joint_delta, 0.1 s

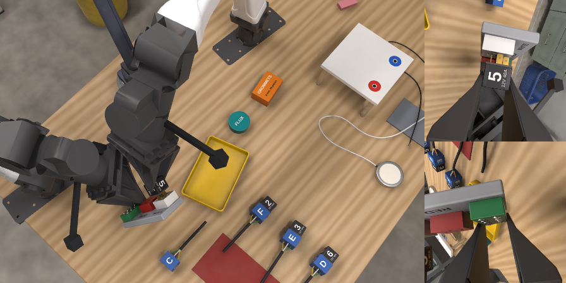R joints 37 -60 156 39 81 -99, 248 -180 901, 46 54 -70, -45 -53 -71, 25. L joints 69 17 78 54 89 -98, 265 -134 988, 16 -49 -86, 16 -85 51, 27. Camera 480 -200 1724, -26 24 -93, 65 76 1

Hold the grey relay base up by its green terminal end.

R500500500501502500490 L500500502496499505490
